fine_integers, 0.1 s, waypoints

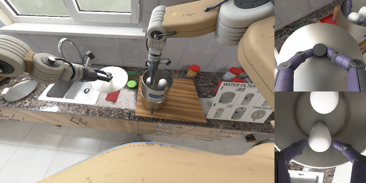R 468 -137 291, 0 0 -100, -99 16 0, 50, tips 0 -33 145, 0 33 146. L 447 101 371, 51 -54 -67, -72 -69 0, 20, tips 0 18 145, 0 -18 145. Base. Head -7 54. Camera 89 -7 709, 58 -7 -82, -12 -99 0
46815,-13732,29100,20321,-23936,13,4989,0,-3317,14548,0,3332,14581,44694,10095,37053,23997,-10285,10699,1966,0,1788,14523,0,-1839,14491,0,0,0,-1195,9486

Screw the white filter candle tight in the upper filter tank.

46828,-13686,29379,27299,-15461,23,5237,0,-3427,14549,0,3434,14630,44667,10097,37100,24049,-10230,10685,568,0,-969,13089,0,2269,11986,-3,-3,-2,-1111,9396
